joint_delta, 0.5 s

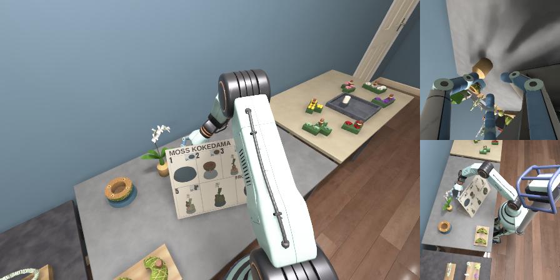R joints 31 48 89 56 55 115, 553 -157 114, 33 55 -77, -94 19 -27, 46, tips 0 -31 147, 27 15 147, -27 15 147. Torso joints 307. Base. Camera 32 155 765, 54 -49 -68, -67 -74 0

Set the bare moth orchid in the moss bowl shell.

R492501500503495504501t500500499i500500500m500500500 B500500500
